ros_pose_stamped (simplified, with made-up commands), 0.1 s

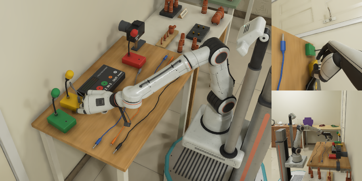R 587 418 89, 55 -34 -76, 70 68 21, 9, tips 25 45 155, 25 89 157, 9 62 105, -14 57 94, -31 56 85. Base. Camera -146 1281 1266, 35 -64 -69, -88 -48 0
pose: {position: {x: 0.5873, y: 0.4182, z: 0.0895}, orientation: {x: 0.397, y: 0.851, z: -0.039, w: 0.342}}
gripper: {position: 0.0089}
thumb: {thumb_x: 0.0247, thumb_y: 0.0452, thumb_z: 0.1549}
index: {index_x: 0.0250, index_y: 0.0889, index_z: 0.1571}
middle: {middle_x: 0.0091, middle_y: 0.0619, middle_z: 0.1054}
ring: {ring_x: -0.0139, ring_y: 0.0570, ring_z: 0.0940}
little: {little_x: -0.0306, little_y: 0.0556, little_z: 0.0850}
base: {forward: 0.0000, left: 0.0000, turn_left: 0.000}

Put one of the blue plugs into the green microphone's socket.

pose: {position: {x: 0.5701, y: 0.4240, z: 0.0813}, orientation: {x: 0.457, y: 0.849, z: -0.007, w: 0.267}}
gripper: {position: 0.0092}
thumb: {thumb_x: 0.0247, thumb_y: 0.0449, thumb_z: 0.1550}
index: {index_x: 0.0249, index_y: 0.0889, index_z: 0.1571}
middle: {middle_x: 0.0091, middle_y: 0.0620, middle_z: 0.1057}
ring: {ring_x: -0.0140, ring_y: 0.0570, ring_z: 0.0941}
little: {little_x: -0.0304, little_y: 0.0556, little_z: 0.0851}
base: {forward: -0.0001, left: 0.0000, turn_left: 0.000}
